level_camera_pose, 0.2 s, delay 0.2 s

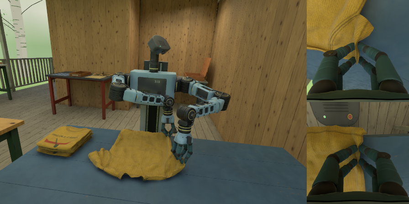R 126 500 964, 10 99 -1, 99 -10 -12, 0, tips 19 -7 131, 19 8 132, -19 8 133, -19 -8 132. L 162 477 671, -2 99 -14, 90 8 43, 0, tips 19 5 132, 19 -10 131, -19 -10 132, -19 5 133. Base. Camera 533, 2 29 96, 100 -6 0
R531625491510599499599490488000t500500500i500500500m500500500r500500500 L540619418498599486590508543000t500500500i500500500m500500500r500500500 B500500500

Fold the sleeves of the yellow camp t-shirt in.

R528621491522597498597478488000t500533477i500455460m500454458r500544461 L531610419497596472596510524000t500467476i500545462m500544462r500454456
